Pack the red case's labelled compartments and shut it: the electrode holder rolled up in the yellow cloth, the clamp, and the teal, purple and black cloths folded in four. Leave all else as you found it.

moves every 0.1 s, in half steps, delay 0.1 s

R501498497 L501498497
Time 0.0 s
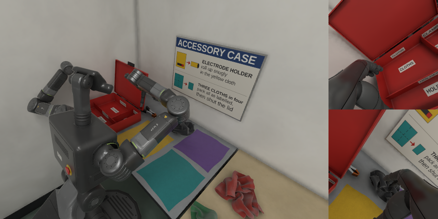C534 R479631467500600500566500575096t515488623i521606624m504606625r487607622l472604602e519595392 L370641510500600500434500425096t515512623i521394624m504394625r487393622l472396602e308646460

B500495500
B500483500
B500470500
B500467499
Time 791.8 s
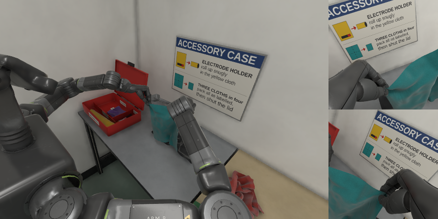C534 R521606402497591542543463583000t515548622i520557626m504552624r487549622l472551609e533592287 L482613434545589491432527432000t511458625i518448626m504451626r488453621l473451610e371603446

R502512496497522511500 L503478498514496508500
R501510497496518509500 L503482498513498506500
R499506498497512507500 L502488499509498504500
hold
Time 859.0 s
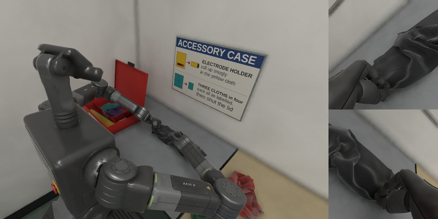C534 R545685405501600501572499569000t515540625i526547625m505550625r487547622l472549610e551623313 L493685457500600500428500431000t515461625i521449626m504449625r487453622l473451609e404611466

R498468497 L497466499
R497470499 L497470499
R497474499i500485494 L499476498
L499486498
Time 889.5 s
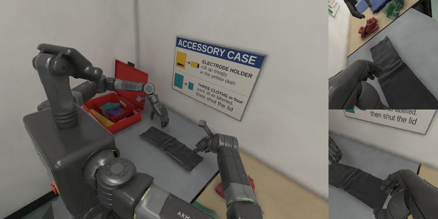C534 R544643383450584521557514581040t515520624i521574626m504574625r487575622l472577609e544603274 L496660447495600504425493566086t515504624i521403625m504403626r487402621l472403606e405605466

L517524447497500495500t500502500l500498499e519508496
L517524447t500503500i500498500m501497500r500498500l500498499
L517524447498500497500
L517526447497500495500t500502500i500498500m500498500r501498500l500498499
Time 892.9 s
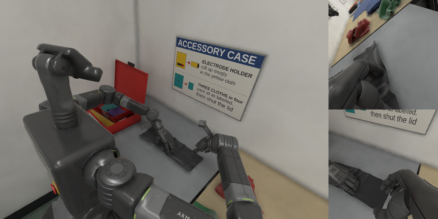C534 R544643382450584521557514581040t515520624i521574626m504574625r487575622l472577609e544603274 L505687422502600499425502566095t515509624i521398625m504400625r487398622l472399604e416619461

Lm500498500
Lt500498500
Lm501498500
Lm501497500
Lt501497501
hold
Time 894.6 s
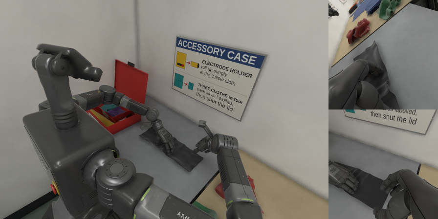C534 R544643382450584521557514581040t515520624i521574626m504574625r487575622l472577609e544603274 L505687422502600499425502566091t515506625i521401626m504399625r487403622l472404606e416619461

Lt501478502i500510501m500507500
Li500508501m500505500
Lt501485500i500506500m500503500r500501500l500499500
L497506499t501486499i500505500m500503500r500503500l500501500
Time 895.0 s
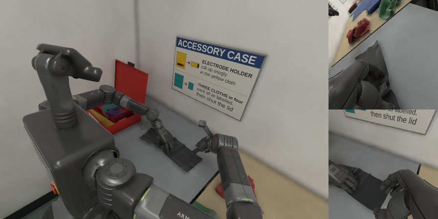C534 R544643382450584521557514581040t515520624i521574626m504574625r487575622l472577609e544603274 L505687422501600500425501566072t514494626i521409627m504406625r487405622l473406607e416619461

Li500505500
Lt501489499i500505500m500503500r500504500l500502501
Lt501489498i500506499m500505499r500505500l500503502
L497504499t501489498i500508499m500506500r500506500l500505502
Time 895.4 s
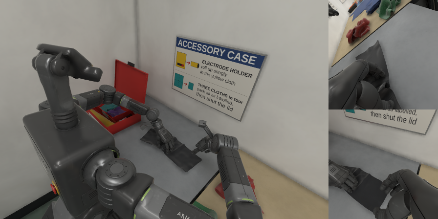C534 R544643382450584521557514581040t515520624i521574626m504574625r487575622l472577609e544603274 L506687422501600500425501566057t514484625i521414627m504410625r487409621l473407608e417618461

Lt502488497i500510498m500509499r500509500l500508501
L496504500t501493499i500509499m500509500r500511500l500511500
L496504500t500498499i500508499m500509499r500512500l500511500
L496504500t500501500m500506500r500510500l500509500
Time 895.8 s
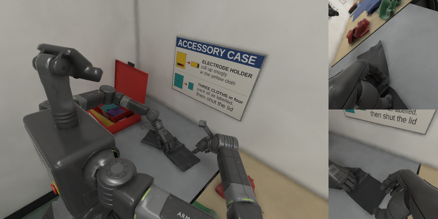C534 R544643382450584521557514581040t515520624i521574626m504574625r487575622l472577609e544603274 L506687422502600499425502566038t515475623i521423625m504420625r487422622l473420609e416619461

L496504500500500500500t500502500m500505500r500507500l500506500
L496506500t500503501l500504500
Lt500503501r500502500l500503500
Lt500503501r500502500
hold
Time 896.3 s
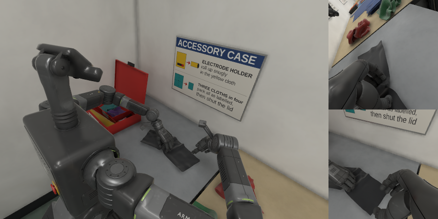C534 R544643382450584521557514581040t515520624i521574626m504574625r487575622l472577609e544603274 L506687422502600499425502566036t515476623i521425625m504425625r487430621l473428609e416619461

Lt500506501i500498501m500498501r500497500l500497501
Lt500512501i500493501m500493501r500489500l500491501
Lt500516501i501490500m500491500r500487500l501489500
Lt500515501i501490500m500491500r500488500l500489499
L497506502t500514500i501492500m500493500
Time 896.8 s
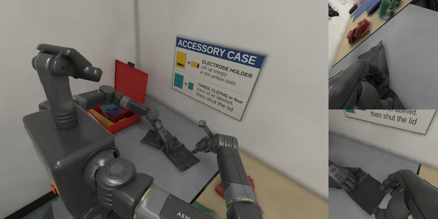C534 R544643382450584521557514581040t515520624i521574626m504574625r487575622l472577609e544603274 L506687422502600499425502566049t514483624i521418625m504418625r487419622l473418610e416619461

Lt501514500r500497500
Lt501513500i500499500m500499500
Lt501510500i499501500
hold
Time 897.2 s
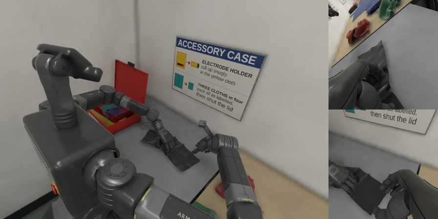C534 R544643382450584521557514581040t515520624i521574626m504574625r487575622l472577609e544603274 L506687422502600499425502566064t514493624i521414626m504414625r487414622l472413609e417619461

Lt501500500i500503500m500502500r500502500l500501500
Lt501495500i500502500m500501500r500505500l500504500
Lt501486500i500506500m500503500
Lt501478499i500510500m500505500l500503500
L496506500t501477498i500510500m500506500r500502500l500502500
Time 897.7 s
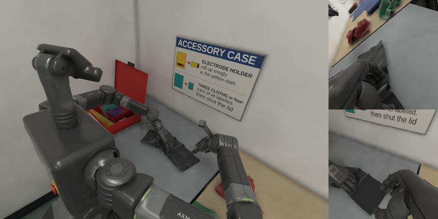C534 R544643383450584521557514581040t515520624i521574626m504574625r487575622l472577609e544603274 L505687422501600500425501566060t515491624i521417626m504415625r487419622l472417609e416619461

Lt502479497i500510499m500508499r500505500l500505500
Lt501489498i500508499m500507500r500507500l500505500
Lt500499500i500505499m500504500r500504500
Lt499511502i500499500m500499501r500499500l500499500
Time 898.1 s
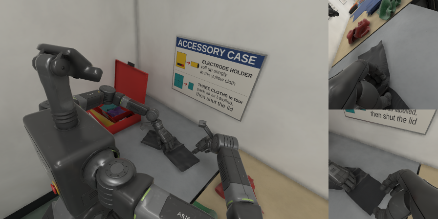C534 R544643382450584521557514581040t515520624i521574626m504574625r487575622l472577609e544603274 L506687422502600499425502566029t516469622i521425625m504424625r487424622l472422609e416619461

Lt499516502i500495500m500497500r500495500l500496500
Lt499515502m500497501
Lt500515501i500495500m500497500
Lt500514501i500497501m500497501
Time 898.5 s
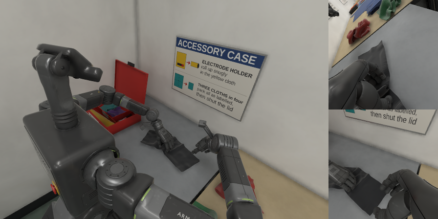C534 R544643382450584521557514581040t515520624i521574626m504574625r487575622l472577609e544603274 L506687422502600499425502566042t515479624i521422625m504422625r487420622l472418609e416619461

Lt501513501i500499501
Lt501505500i500503500m500501500r500502500l500502500
Lt501495500i500502500m500501500r500505500l500505500
Lt501487499i500505500m500503500r500505500
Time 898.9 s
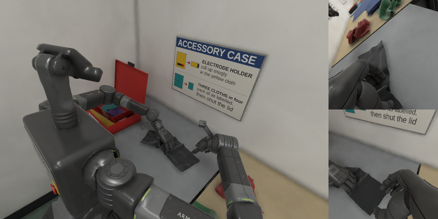C534 R544643382450584521557514581040t515520624i521574626m504574625r487575622l472577609e544603274 L506687422502600499425502566050t514486624i521421625m504421625r487421622l472419609e416619461

Lt502481497i500507499m500504499
Lt502482497i500508499m500504499
L496504500t501490498m500504499r500503500l500503500
Lt500500501i500504500m500503500r500504500l500504500
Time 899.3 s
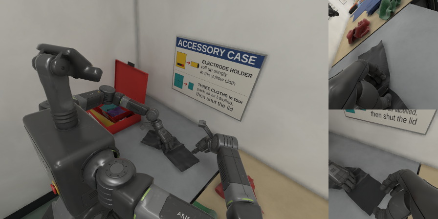C534 R544643383450584521557514581040t515520624i521574626m504574625r487575622l472577609e544603274 L506687422502600499425502566029t516468622i521425625m504424624r487425622l472423609e416619461

Lt499504502r500505500l500505500
L497504502t499505502m500502501r500504500
Li500502500l500503500
Lt499504501r500502500
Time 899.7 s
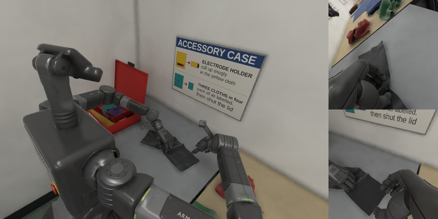C534 R544643382450584521557514581040t515520624i521574626m504574625r487575622l472577609e544603274 L506687422502600499425502566028t516470623i521427625m504427625r487431622l472428609e416619461

Lm500501500r500502500l500502500
Lt499504501r500501500
Lt499506501r500498500l500498500
Lt499509501i500500501m500499500r500494500l500495500
Lt499510501r500494500l500494500
Lt499510501i500499500
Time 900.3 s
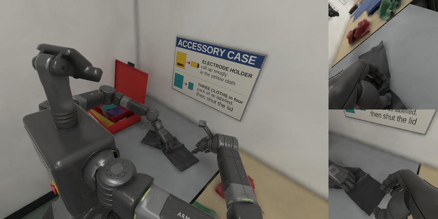C534 R544643382450584521557514581040t515520624i521574626m504574625r487575622l472577609e544603274 L506687422502600499425502566030t516472623i521427625m504427625r487430622l472428609e416619461

Lt500508501
Lt500505501i500502499m500501500r500501500l501501500
Lt500503501i500501500m499500500r500503500
L495504503t500497500i500503500m500501500r500506500l500506500
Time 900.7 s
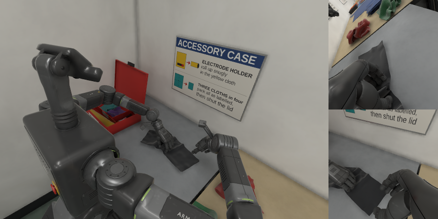C534 R544643382450584521557514581040t515520624i521574626m504574625r487575622l472577609e544603274 L506687422502600499425502566034t515477624i521428625m504427625r487427622l473425609e416619461

Lt501492499i500505500m500502500
Lt501490498i500506499
Lt501490498i500506499m500503499r500502500l500502500
Lt500493499i500506499m500503500r500502500l500502500
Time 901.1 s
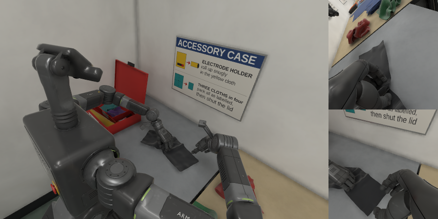C534 R544643383450584521557514581040t515520624i521574626m504574625r487575622l472577609e544603274 L506687422502600499425502566025t516469623i521431625m504429625r487432622l472430609e416619461

L496504500r500503500l500503500
Lt500497500i500505499m500503500
Lt500497499i500505499m500503499r500503500l500503500
L495506503t500497499
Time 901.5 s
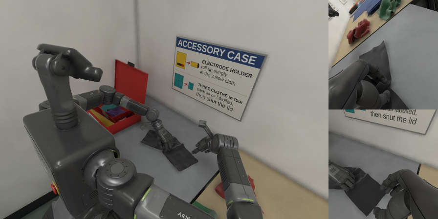C534 R544643382450584521557514581040t515520624i521574626m504574625r487575622l472577609e544603274 L506687422502600499425502566016t516464622i521435624m504432624r487436622l472434609e416619461

Lm500502500r500502500l501502500
Lt500499500
Lt500500501i500502500
Lt500501501r500501500l500501500
Lt500502501
Lt500504501i500501500r500502500l500502500
hold
Lt499505501
Li500500501m500500501
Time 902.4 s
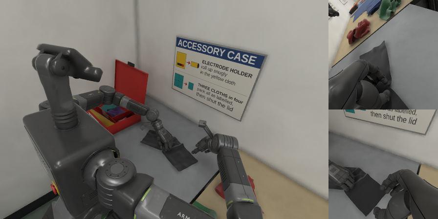C534 R544643382450584521557514581040t515520624i521574626m504574625r487575622l472577609e544603274 L506687422502600499425502566016t515466623i521436625m504434625r487439622l473438609e416619461

hold
Lt500504501
L498498501500500500500i500499500
L497496502501500502500t500504501i500498500m500499500r500497500l500497500
L498494504502500503500t500506501i500496500m500498500r500493500l500493500
L502492508t500510501i500493500m500494500r500490500l500488500
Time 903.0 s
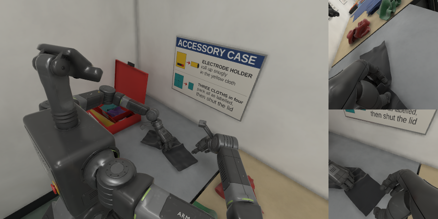C534 R544643383450584521557514581040t515520624i521574626m504574625r487575622l472577609e544603274 L505687422501600499425501566022t515471624i521434625m504433625r487437622l473435610e416619461

L508490514t500505500i500497500m500498500r500493500l500493500
L514492520t500507500i500494500m500494500r500492500l500492500
L516496523t500503500i500498500m500498500r500497500l500498500
L518498526t500505500i500495500m500495500r500495500l500495500
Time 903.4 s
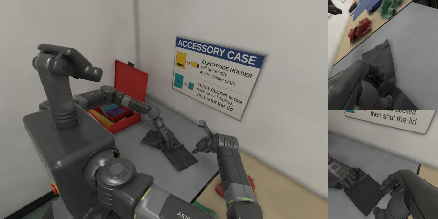C534 R544643383450584521557514581040t515520624i521574626m504574625r487575622l472577609e544603274 L508686426500600500425501566036t515479624i521427625m504427625r487427622l473424610e418619460

L518498526i500498500m500498500l500498500
L517498525t500504500i500496500m500496500r500496500l500496500
L512498521i500498500m500498500
L509498515
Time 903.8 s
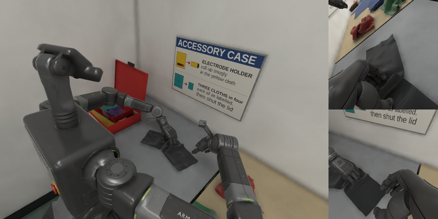C534 R544643383450584521557514581040t515520624i521574626m504574625r487575622l472577609e544603274 L512686431500600500425501566043t515482624i521424625m504424625r487423622l473421610e420620459

L506498510
hold
hold
hold
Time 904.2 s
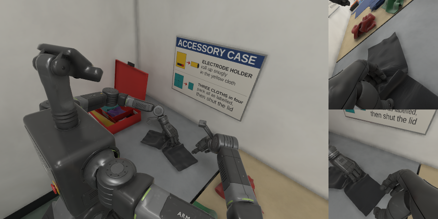C534 R544643383450584521557514581040t515520624i521574626m504574625r487575622l472577609e544603274 L513686433500600500425501566045t515483624i521423625m504423625r487423622l473420610e422621458

L498500501
L498504501
L497506499
L497506499
hold
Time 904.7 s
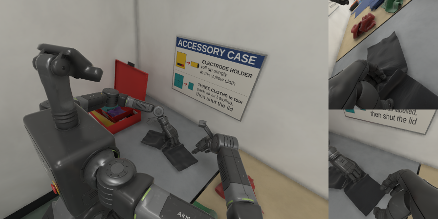C534 R544643383450584521557514581040t515520624i521574626m504574625r487575622l472577609e544603274 L513687433500600500425501566045t515483624i521423625m504423625r487423622l473420610e422622458

L497504499
hold
Lm500499500
L498502501
Li500499500
hold
Lt500499500
Lm500499501
Lt500498500r500501500l500499500
Lt500495500i500502500m500501500r500505500l500505500
Lt501487498i500506499m500503499r500506500l500506500
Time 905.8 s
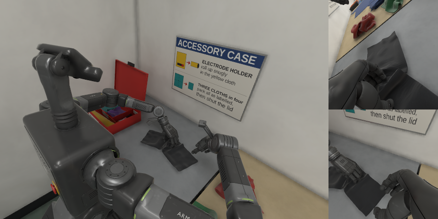C534 R544643383450584521557514581040t515520624i521574626m504574625r487575622l472577609e544603274 L514687433500600500425501566045t515483624i521423625m504424625r487423622l473420610e422622458

L496502500t501480496i500510499m500505499l500506499
Lt501482496i500510499m500505499r500503500l500504500
Lt501487497i500508499m500506499r500504500l500504500
Lt500497500m500504500r500505500l500505500
